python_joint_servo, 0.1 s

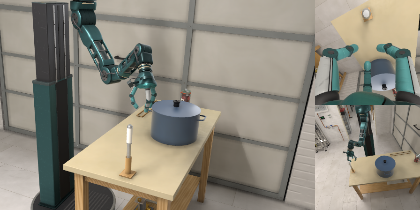R joints 27 39 94 -18 -96 -159, 529 -261 312, 0 1 -100, -57 82 0, 51, tips 0 -34 152, 29 17 152, -29 17 152. Torso joints 762. Base. Camera 958 -1524 793, -26 91 -33, 95 30 7
arm.servo_j([0.464, 0.674, 1.640, -0.313, -1.678, -2.774])
arm.gripper.move(0.051)
arm.move_thumb(0.000, -0.034, 0.152)
arm.move_index(0.029, 0.017, 0.152)
arm.move_middle(-0.029, 0.017, 0.152)
torso.move(0.762)
base.move(0.000, 0.000, 0.000)

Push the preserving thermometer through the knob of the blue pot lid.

arm.servo_j([0.571, 0.697, 1.608, -0.297, -1.657, -2.802])
arm.gripper.move(0.052)
arm.move_index(0.030, 0.017, 0.152)
